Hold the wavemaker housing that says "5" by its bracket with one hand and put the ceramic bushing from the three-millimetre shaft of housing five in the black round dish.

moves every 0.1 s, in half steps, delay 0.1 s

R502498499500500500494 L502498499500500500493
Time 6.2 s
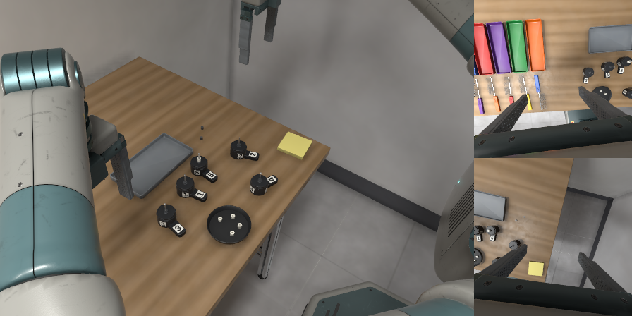C547 R521634473500600500550500587128e605578488 L453634333500600500550500587128e488579256

R499502490501500502500 L507502510499498498500
R494508475504502505487 L514508527499494496484
R485518450508504512500 L527516554500486492500
R478528427512504517487 L539524578498480488485
R473534410515504521500 L549530598498474486500
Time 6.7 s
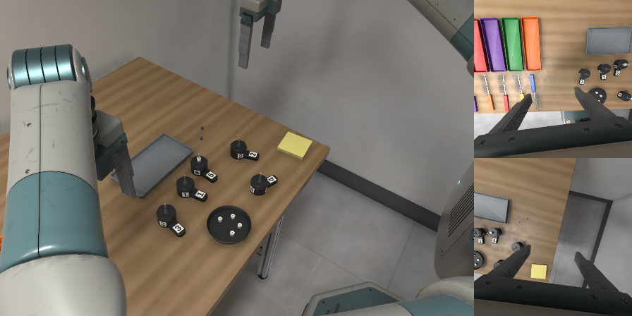C547 R519637468496600503551499586098e604578488 L456636339504600500545499589093e487580260

R469538399515506523488 L552534610497472484486
R466540395515506523500 L553536613497472484500e483512603
R465540393514506525488 L555536613499472484486e487514602
R465540393514506525500 L555536613499472484500e492518603
R467540393514506525489 L555538613499470482487e495524606
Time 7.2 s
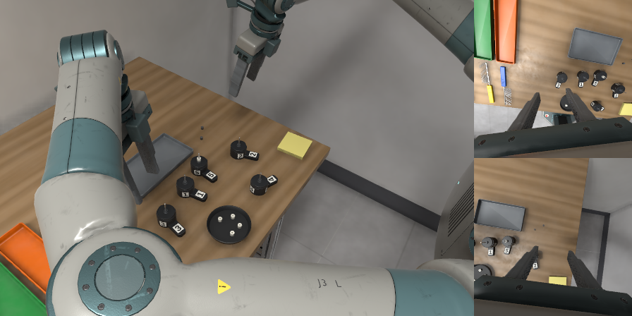C547 R511646445479596516555498583074e596580484 L467644364516599499524497597064e483582281

R467542393516506524500 L553538613499470482500
R468542395516506524491 L553540613499470482489
R466544395516506524500 L553542613499470484500
R468546397516506524494e410522423 L553544611497472484493
R470548401516506524500e409530415 L552546610499472484500
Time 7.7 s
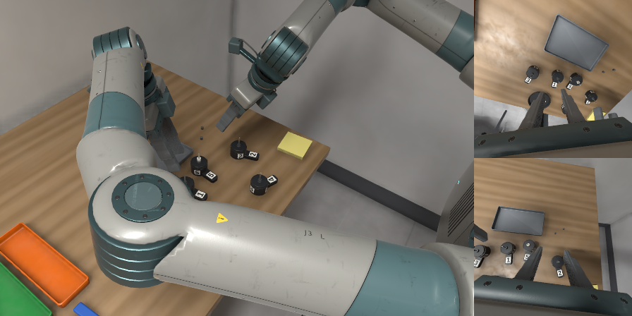C547 R503656422463588530560498580048e579583472 L479653389530595502501497600033e483588304

R471548406516506524500 L551548604500472485500
R475544420513504521500 L544546589500476487500
R483536438509502516500 L533538567499480490500
R491522463505502511500 L521526542500488494500
R497510482 L513512521
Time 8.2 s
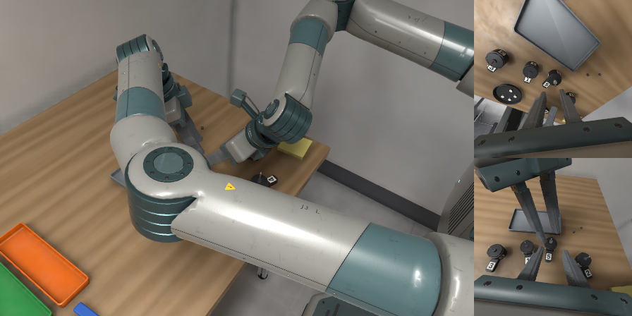C547 R497666404451578540563500578048e561590454 L488664409539592507482500598033e487597323

L506502506
hold
hold
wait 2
R504498499 L504496499
hold
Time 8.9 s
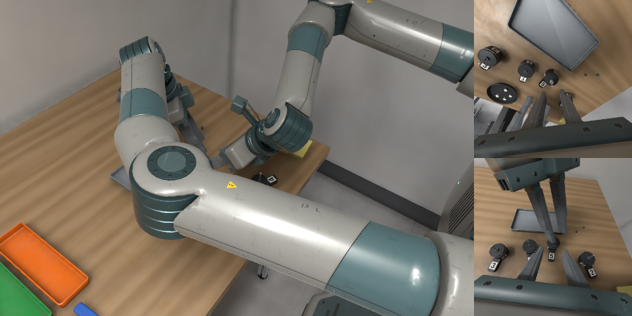C547 R497667403450577541563500577048e559592451 L489665411540591508481500598033e487598324

R504496501
hold
hold
R502498499
R502498499500500500497 L502498499500498500496
R498508501 L502504499
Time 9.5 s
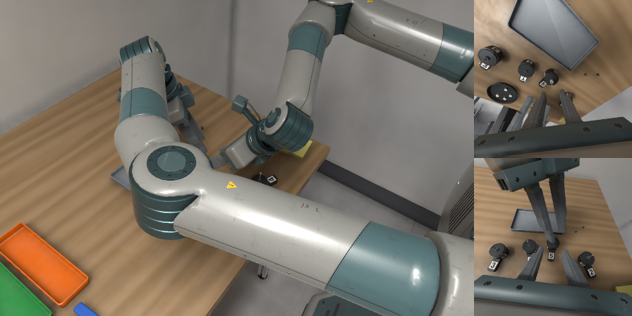C547 R497666403450577540563500577048e559591452 L489664411540591508481500598033e487598324

R495522504 L502516499
R490540509 L502526499
R485556513502500501493 L502530499500500500496
R486562510 L502530499
R494558506500500500497 L501528498
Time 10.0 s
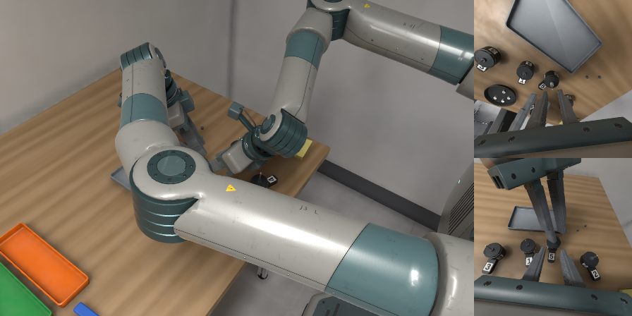C547 R495673404451577541564500577038e559596451 L489668411540591508480500598025e487601324

R499546502 L501526498
R502534499 L504524499
R502522499 L504518499
hold
L502502499
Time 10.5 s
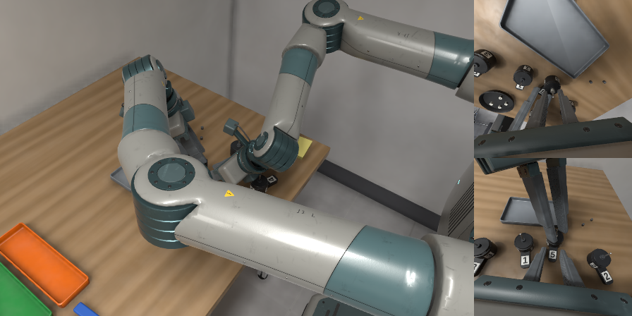C547 R494683405451577541564500577035e558602451 L489675411540591508480500598025e487604324

R502498499500500500466
hold
R502498499
hold
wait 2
L502498499500500500492
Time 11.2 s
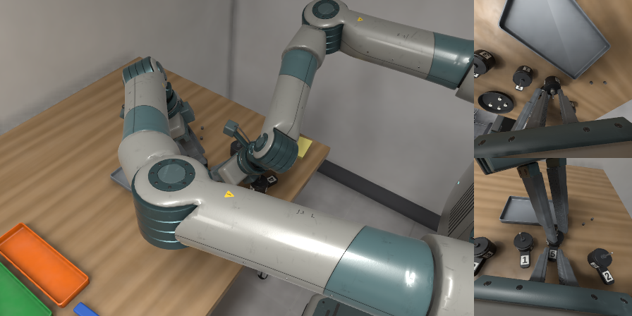C547 R494684405451577541564500577021e558603451 L489675411540591508480500598025e487604324

L502498499500500500475
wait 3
L502496499
L502488499
L502480499
L502470499
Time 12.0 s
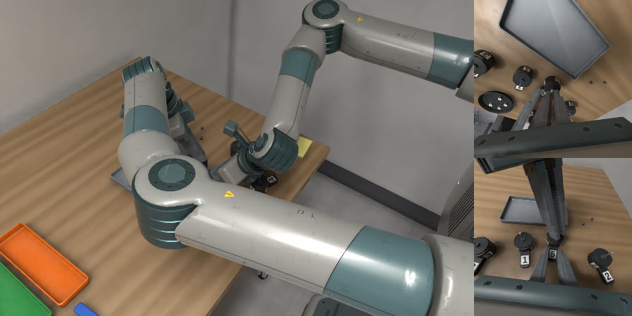C547 R494684405451577541564500577021e558603451 L488675411540591508480500598008e487604325

L502466499
L502462501
L503458497
L501456483
L498460461e489472466
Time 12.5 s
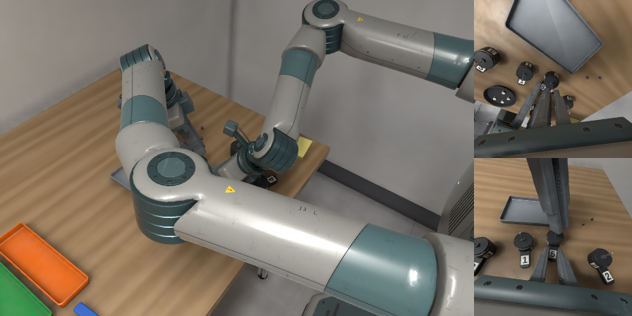C547 R494684405451577541564500577021e558603451 L489667411540591508480500598008e487600324

L495474428
L494490399
L504510382
L517522378
L534536385
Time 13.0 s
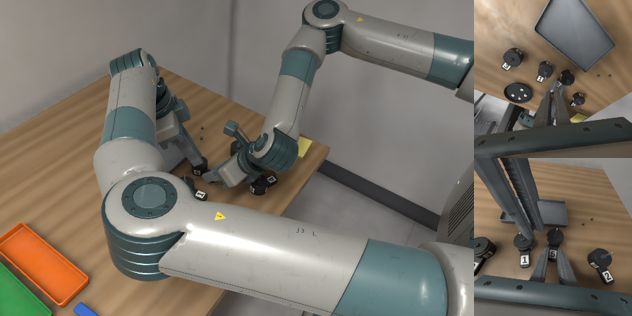C547 R494684405451577541564500577021e558603451 L487663395539592509480499598008e483596307

L549546395
L559554407
L563554418e502524424
L554546436
L542534454
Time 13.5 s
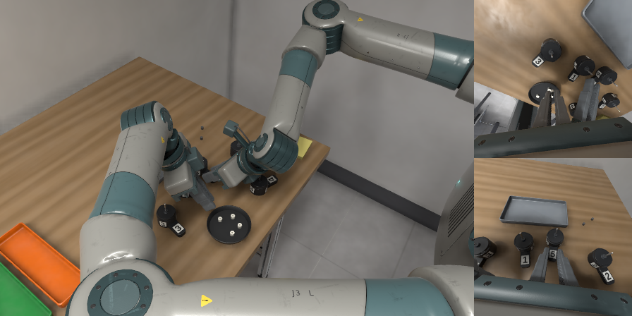C547 R494684405451577541564500577021e558603451 L497674372540591508480500598008e481602282

L526520475
L514506490
hold
hold
hold
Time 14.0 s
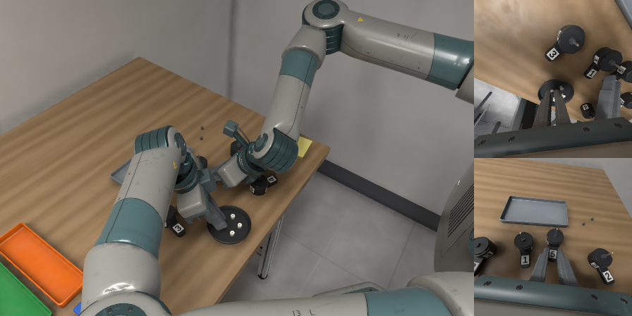C547 R494684405451577541564500577021e558603451 L503678366540591508480500598008e482603276

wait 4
L502508501
L502518499499502502500
L504524499
L502520499
L502514499
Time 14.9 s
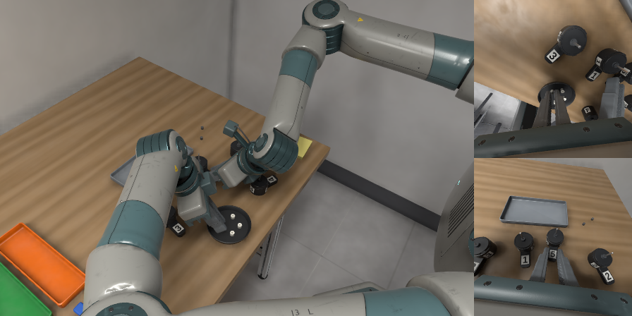C547 R494684405451577541564500577021e558603451 L503682365539592507481500598008e482605277

L502510499
hold
hold
hold
R502498499501500502513 L502498501500500500510
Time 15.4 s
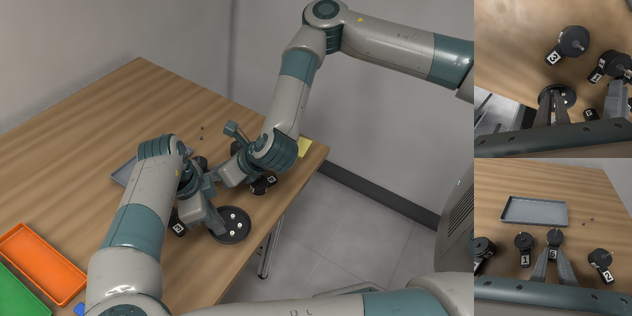C547 R494684405451577541564500577021e558603451 L503684365539592507481500598008e482606277

L502498501500500500506
hold
hold
R504494501 L502496501
R504478501 L502480499
R502458501500500500503 L502460499500500500514
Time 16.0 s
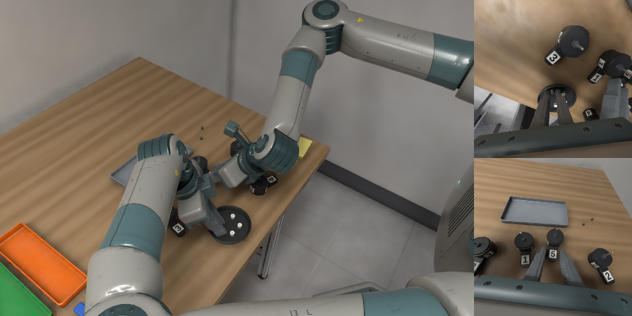C547 R494683405450576541563500577034e558603451 L502683365540592507481500598014e482606277

R503436503 L498432492
R507420508500500500515 L492412486500500500530
R518406518 L485400477e504446478
R525398528500500500508 L482398474500500500510
R526408530 L485414477
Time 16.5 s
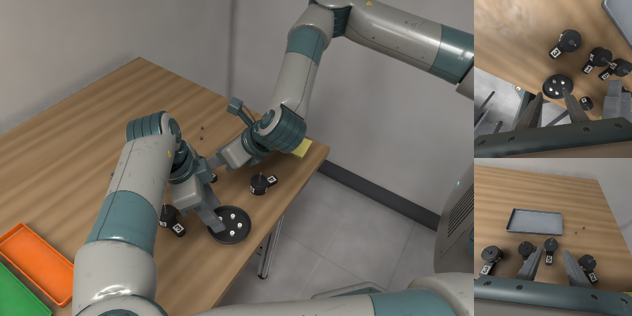C547 R495668407450576541563500577061e560594453 L500667362539592508481500598060e482599274

R522430525 L488434483
R513460515 L495462489
hold
hold
hold
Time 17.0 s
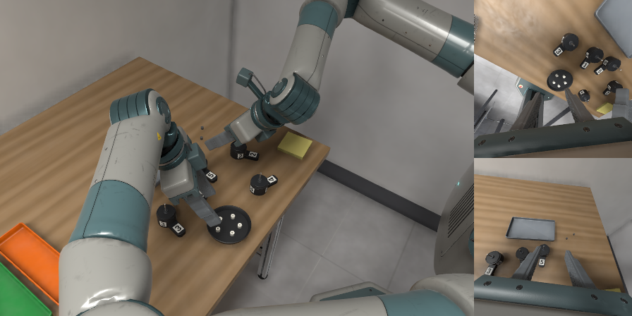C547 R499656410450576541563500577060e565584458 L498656359539592508481500598059e483592270

R504498501 L502498501
hold
hold
hold
hold
hold
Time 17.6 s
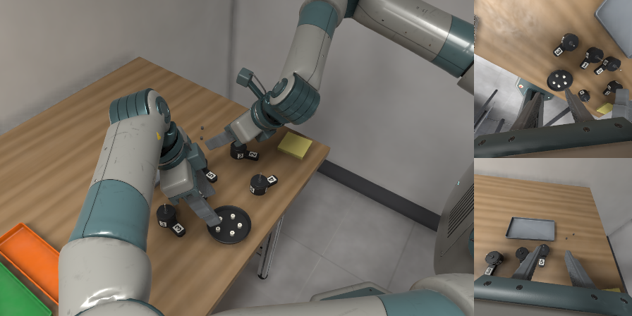C547 R499656410450576541563500577060e565584458 L498656359540592508481500598059e483592270

hold
hold
hold
hold
hold
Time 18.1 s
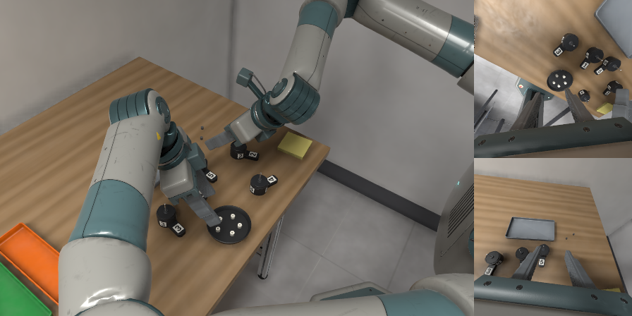C547 R499656410450576541563500577060e565584458 L498656359540592508481500598059e483592270

done
